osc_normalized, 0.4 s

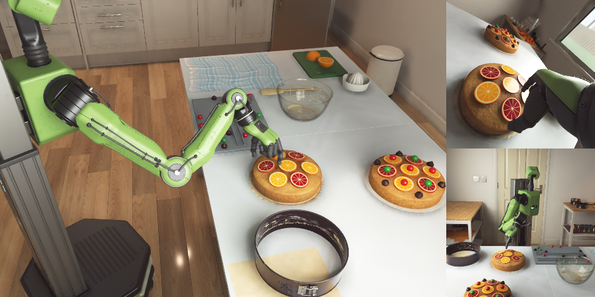R 517 -509 97, 0 -9 -100, 29 -95 8, 51, tips 15 1 124, 15 92 125, 6 43 73, -10 40 65. Base. Camera -259 -1182 907, 52 60 -61, 75 -66 0

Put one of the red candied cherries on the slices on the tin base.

[0.003, 0.003, 0.037, 0.048, 0.069, 0.017, -0.07, 0.000, 0.000, 0.000, 0.000, 0.000, 0.000, 0.000, 0.000, 0.000, 0.000, -0.001, 0.009, 0.000, 0.000, 0.000]
